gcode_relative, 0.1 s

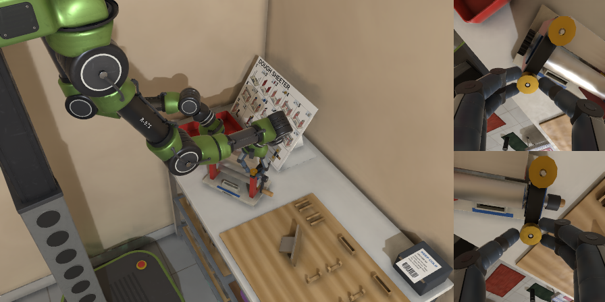R 543 -181 151, 1 0 -100, 63 -77 0, 24, tips 0 -21 145, 12 20 147, -12 20 146. L 472 -23 152, 0 0 -100, 76 -65 0, 20, tips 0 19 146, 12 -18 147, -12 -19 147. Base. Camera -94 -996 1223, 39 61 -69, 84 -55 0

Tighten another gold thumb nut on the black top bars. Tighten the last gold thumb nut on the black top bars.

T1 G91 G1 X-0.2 Y0.7 Z-0.2 A-0.1 B-0.3 C-4.0 S6.1
T1 M100 (thumb) 0.0 1.5 0.0
T1 M100 (index) 0.0 -2.4 0.1
T1 M100 (middle) 0.0 -3.7 0.1
T2 G91 G1 X-0.1 Y-0.4 Z0.2 A0.0 B0.1 C-4.0 S3.2
T2 M100 (thumb) 0.0 -6.1 -3.1
T2 M100 (index) 0.0 4.7 -2.0
T2 M100 (middle) 0.0 4.2 -1.9
